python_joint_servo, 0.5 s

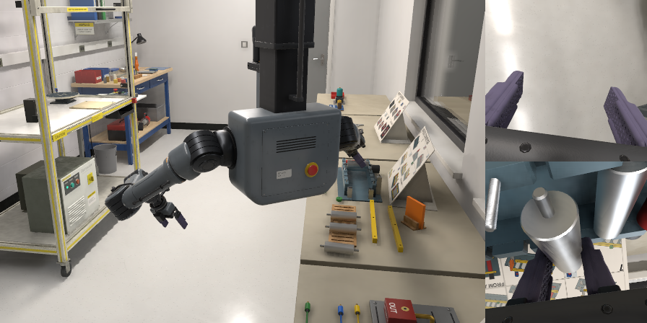R joints 59 43 -18 29 -41 -95 134, 507 -730 933, -36 -53 -76, 83 -56 0, 35. L joints 37 44 -45 83 -65 -10 -127, 529 214 787, 19 -50 -85, -80 -58 16, 94. Torso joints 405. Base. Camera -1242 686 1657, 87 -39 -31, -41 -91 0
right.servo_j([1.030, 0.754, -0.313, 0.508, -0.722, -1.658, 2.346])
right.gripper.move(0.035)
left.servo_j([0.643, 0.765, -0.792, 1.450, -1.132, -0.180, -2.210])
left.gripper.move(0.094)
torso.move(0.405)
base.move(0.000, 0.000, 0.000)

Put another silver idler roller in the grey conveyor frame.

right.servo_j([1.008, 0.752, -0.318, 0.511, -0.710, -1.628, 2.347])
right.gripper.move(0.025)
left.servo_j([0.644, 0.764, -0.792, 1.449, -1.132, -0.180, -2.210])
